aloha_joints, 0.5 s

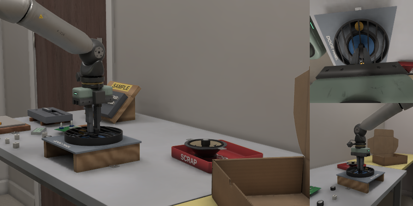R joints -1 4 3 115 0 61 95, 434 27 93, 0 0 -100, 100 0 0, 12. Torso joints 360. Camera -320 -1270 408, 60 79 -16, 80 -60 0
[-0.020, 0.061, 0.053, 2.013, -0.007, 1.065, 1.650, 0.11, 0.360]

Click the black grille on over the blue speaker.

[-0.020, 0.059, 0.053, 2.008, -0.007, 1.071, 1.641, 0.34, 0.361]
